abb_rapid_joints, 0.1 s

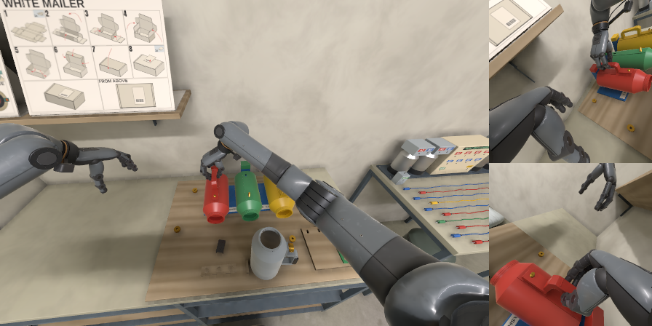R joints 62 11 -38 60 74 -77 -47, 633 79 222, -1 -1 -100, -1 100 -1, 17, tips 17 30 123, 25 63 125, 6 63 124, -14 43 56. L joints 5 86 1 118 86 -60 5, 539 364 337, 0 0 -100, -91 42 0, 87, tips 17 5 123, 28 -98 125, 6 -99 125, -17 -99 121. Torso joints 781. Base. Head -5 41. Camera 134 -7 723, 75 -6 -66, -9 -100 0
T_ROB_R: MoveAbsJ [62.1,11.1,-38.0,60.4,73.8,-77.0,-46.8], vmax, fine, tool0;
T_ROB_R: g_MoveTo 16.6;
T_ROB_R: Set_thumb [16.9,29.7,122.9];
T_ROB_R: Set_index [24.9,62.5,124.9];
T_ROB_R: Set_middle [5.6,63.1,124.1];
T_ROB_R: Set_ring [-13.6,43.0,56.1];
T_ROB_L: MoveAbsJ [5.4,86.1,0.6,118.0,85.8,-59.9,5.2], vmax, fine, tool0;
T_ROB_L: g_MoveTo 87.1;
T_ROB_L: Set_thumb [17.0,5.2,123.3];
T_ROB_L: Set_index [28.3,-98.4,125.0];
T_ROB_L: Set_middle [5.6,-98.5,125.0];
T_ROB_L: Set_ring [-17.3,-98.9,121.4];
Set_torso [780.7];
Set_base [0.0,0.0,0.0];
Set_head [-4.9,41.3];

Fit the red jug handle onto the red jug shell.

T_ROB_R: MoveAbsJ [61.7,11.0,-38.2,59.9,73.6,-76.6,-47.3], vmax, fine, tool0;
T_ROB_R: g_MoveTo 2.0;
T_ROB_R: Set_thumb [19.3,48.7,116.4];
T_ROB_R: Set_index [23.9,52.1,121.9];
T_ROB_R: Set_middle [5.6,55.2,120.7];
T_ROB_R: Set_ring [-13.4,43.1,56.1];
T_ROB_L: g_MoveTo 87.3;
T_ROB_L: Set_thumb [17.3,6.1,123.9];
T_ROB_L: Set_index [28.4,-98.9,124.9];
T_ROB_L: Set_middle [5.6,-98.3,125.0];
T_ROB_L: Set_ring [-17.0,-99.2,121.3];
Set_head [-4.8,41.3];
